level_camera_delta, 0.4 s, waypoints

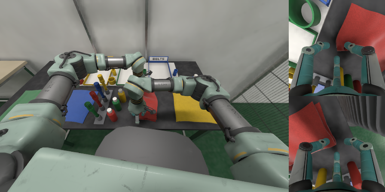R -36 519 250, 0 100 -8, -87 -4 -50, 44, tips 0 -30 147, 26 15 147, -26 15 147. L -37 518 463, 0 100 9, 87 4 -50, 44, tips 0 31 147, 26 -15 147, -26 -15 147. Base. Head 8 52. Camera 1383, 0 79 61, 100 0 0

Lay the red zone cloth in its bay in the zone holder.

R500498500500500500501t500500500i500500500m500500500 L500497500500500500500t500500500i500500500m500500500 B500500500
